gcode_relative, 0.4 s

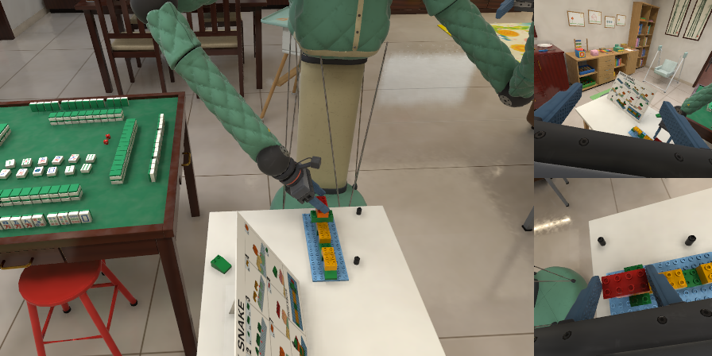R 708 -54 92, -9 68 -72, 99 13 0, 63. L 657 346 603, 78 -61 -15, -63 -77 -11, 110. Camera 1581 -134 852, -78 -7 -62, -9 100 0

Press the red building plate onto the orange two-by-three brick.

T1 G91 G1 X-0.9 Y-0.2 Z-5.7 A-0.2 B0.1 C0.0 S52.9
T2 G91 G1 X-0.3 Y0.0 Z0.2
